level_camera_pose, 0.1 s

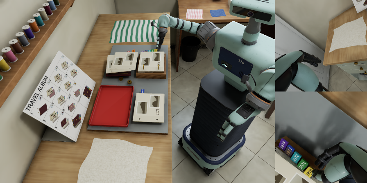R 69 824 1117, -30 14 -94, 4 99 13, 9, tips 13 30 103, 19 51 105, 6 51 104. L 262 593 337, 0 100 0, 83 0 56, 81, tips 13 10 103, 18 -89 104, 3 -90 105. Base. Camera 1798, -6 75 66, 100 8 0
R517706529470514406504599513009t500500500i500500500m500500500 L565648334500600500583500556081t500500500i500500500m500500500 B500500500

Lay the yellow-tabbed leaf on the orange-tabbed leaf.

R516706525470514406504599514014t500496501i500502501m500502501
